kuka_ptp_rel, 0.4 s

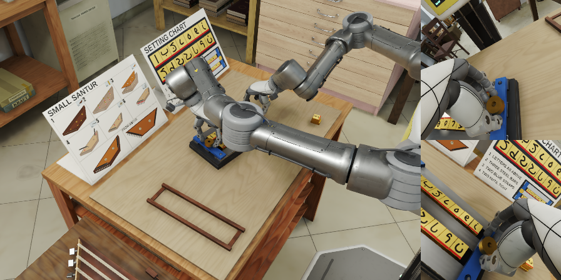R joints 73 49 -83 121 39 -83 99, 627 -96 895, 0 0 -100, 100 -8 0, 32, tips 15 26 134, 26 75 135, 6 74 135, -11 47 60. L joints 85 25 -78 47 121 -108 -123, 678 127 895, -2 4 -100, 97 24 -1, 32, tips 15 -26 134, 26 -74 135, 6 -74 135, -11 -46 61. Torso joints 677. Base. Camera 115 921 1843, 41 -59 -70, -82 -57 0

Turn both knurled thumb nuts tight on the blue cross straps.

R: PTP_REL {A1 3.37, A2 8.16, A3 -4.66, A4 -3.50, A5 13.72, A6 35.55, A7 -46.78}
R: GRIP(34.2)
R: SET_thumb({thumb_x 0.6, thumb_y 0.8, thumb_z 1.1})
R: SET_ring({ring_x 0.0, ring_y -1.2, ring_z 5.6})
L: PTP_REL {A1 -2.99, A2 14.13, A3 -0.53, A4 18.06, A5 8.13, A6 26.88, A7 36.21}
L: GRIP(35.2)
L: SET_thumb({thumb_x 0.7, thumb_y -1.3, thumb_z 0.0})
L: SET_index({index_x -0.1, index_y -0.2, index_z 0.8})
L: SET_middle({middle_x 1.0, middle_y 0.1, middle_z -0.1})
L: SET_ring({ring_x 0.1, ring_y 1.8, ring_z 7.5})
SET_torso({t1 3.7})
